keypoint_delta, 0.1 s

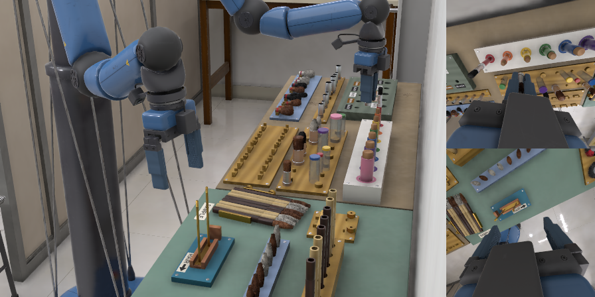R -92 505 1087, 10 99 -7, -56 0 -83, 94. L 360 556 1631, 0 100 0, -59 0 -81, 13. Base. Camera 704, -1 39 92, 100 2 0

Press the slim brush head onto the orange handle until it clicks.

R500500500 L526501522508501511493501490 B500500500
